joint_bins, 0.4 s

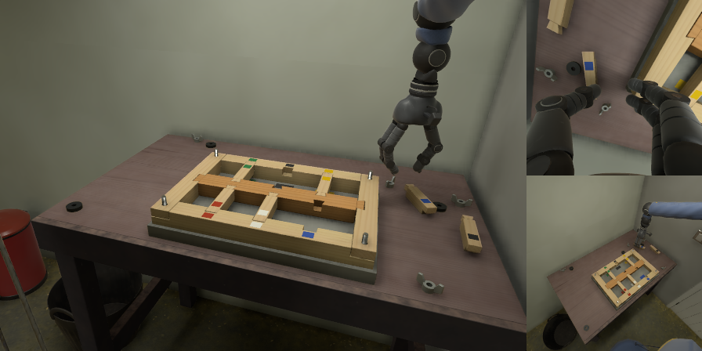R joints 89 62 -114 73 -67 7 -5, 759 -702 123, -1 2 -100, -30 96 2, 43, tips 0 -34 176, 15 32 178, -15 32 178. Torso joints 909. Base. Camera -142 -558 499, 87 22 -45, 26 -97 3

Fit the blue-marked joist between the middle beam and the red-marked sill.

114 112 125 85 139 143 100 72 128 128 128 128 128 128 128 128 128 128 128 128 128
